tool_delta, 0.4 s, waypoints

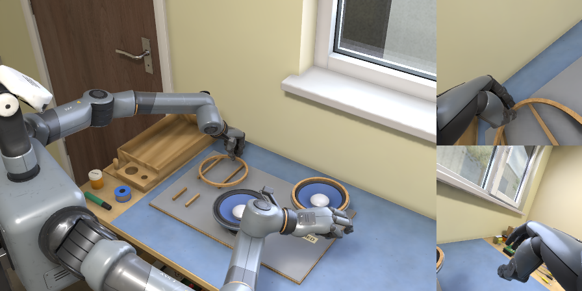R 255 1013 1005, 55 79 27, 83 -51 -21, 44, tips 17 16 124, 26 77 124, 6 77 124, -13 40 67. L 15 1155 1507, 0 100 0, -63 0 -78, 1, tips 17 -37 123, 24 -56 124, 6 -53 124, -13 -40 65. Base. Camera 1193, -2 59 80, 100 4 0

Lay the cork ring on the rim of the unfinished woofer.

R500500500500500500501t500500500i500500500m500500500r500500501 L500500481500500500499t501490497i500506498m500505498r500500496 B500500500
